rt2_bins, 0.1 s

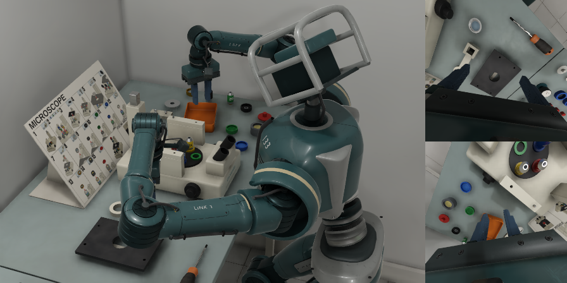R 432 -311 197, 0 1 -100, 65 76 0, 33. L 392 154 180, 1 0 -100, -39 92 0, 110. Base. Camera -169 1226 1161, 29 -77 -56, -94 -34 -1

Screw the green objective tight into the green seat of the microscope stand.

0 129 110 125 129 128 153 178 128 128 128 128 128 128 0 128 128 128
